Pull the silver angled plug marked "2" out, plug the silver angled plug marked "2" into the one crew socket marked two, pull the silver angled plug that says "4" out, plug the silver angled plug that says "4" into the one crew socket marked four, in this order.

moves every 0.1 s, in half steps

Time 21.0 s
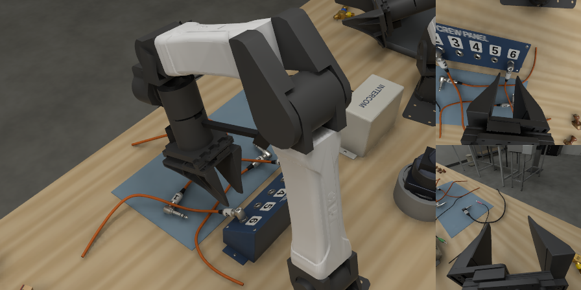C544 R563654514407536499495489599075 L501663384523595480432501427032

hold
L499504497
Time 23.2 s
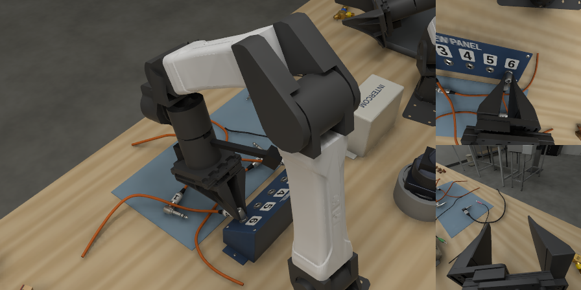C544 R563654514407536499495489599075 L504669381523595480432501426013

L475478527518498513500
L469472533521498516500
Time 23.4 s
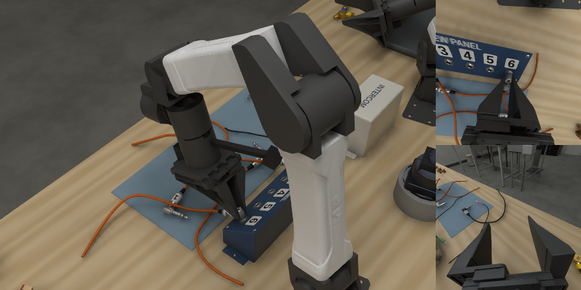C544 R563654514407536499495489599075 L504669382523596481432502426013

L467466534
L466464536
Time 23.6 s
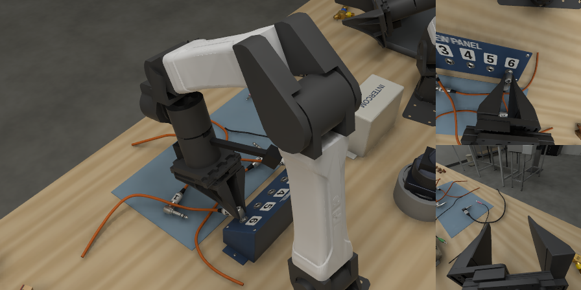C544 R563654514407536499495489599075 L503668382522596481432502426013

L469464533515498513500
L475470527513498510500
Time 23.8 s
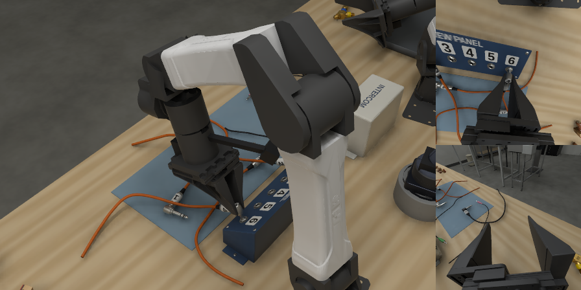C544 R563654514407536499495489599075 L503666382522596481432501426013

L481474521508500507500
L488482514503500502500
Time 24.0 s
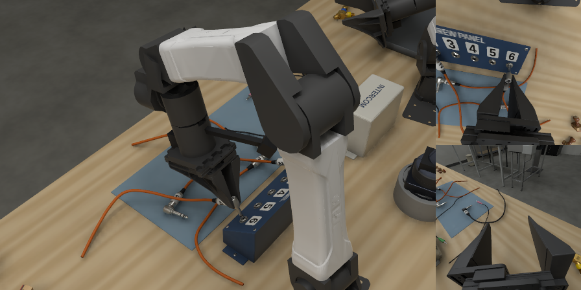C544 R563654514407536499495489599075 L502664383521596482432501427013

L491488508498500499500
L495490509496502495500
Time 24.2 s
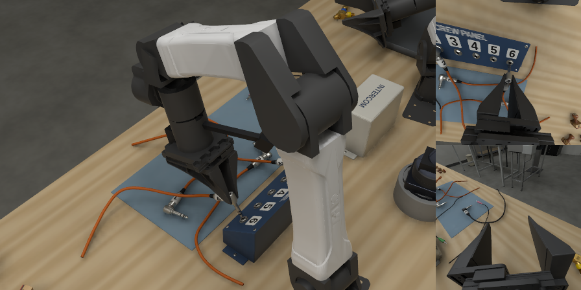C544 R563654514407536499495489599075 L501662385522596482432501427013

L504486516496500495500
L515482530498500496500
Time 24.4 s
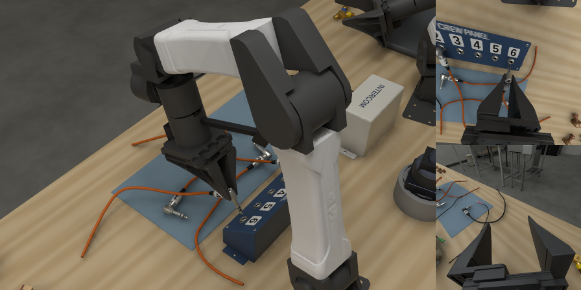C544 R563654514407536499495489599075 L501661386523595481432501427013

L532484548
L545492558
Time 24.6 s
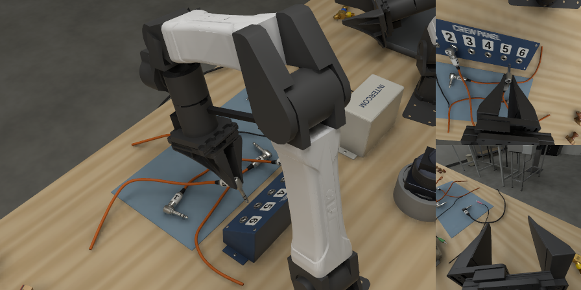C544 R563654514407536499495489599075 L504660392523595481432502427013

L550498557
L544502548501500498500
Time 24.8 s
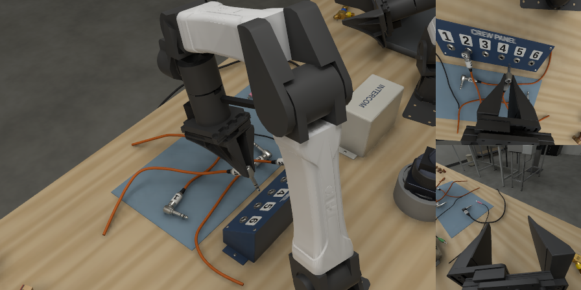C544 R563654514407536499495489599075 L509660397523595481432502427013

L531506527
L520508509
